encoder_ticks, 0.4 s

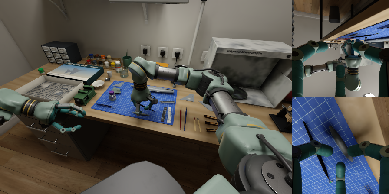R joints 80 45 -76 101 -138 122 117, 505 -251 29, 0 0 -100, 25 97 0, 29, tips 0 -23 133, 19 11 133, -20 12 132. L joints 66 22 -50 67 -101 109 14, 538 22 90, -32 -81 -50, 90 -8 -43, 52, tips 0 34 147, 29 -17 147, -29 -17 146. Torso joints 199. Camera 100 -43 495, 67 -39 -64, -50 -87 0
2953,2562,1189,3193,476,3434,3376,29,0,-23,133,19,11,133,-20,12,132,2796,2301,1482,2811,903,3288,2210,52,0,34,147,29,-17,147,-29,-17,146,199

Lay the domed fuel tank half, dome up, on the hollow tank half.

2918,2561,1190,3189,465,3404,3388,25,0,-22,132,17,10,132,-18,10,132,2796,2301,1482,2811,903,3288,2210,52,0,34,147,30,-17,146,-29,-17,146,199
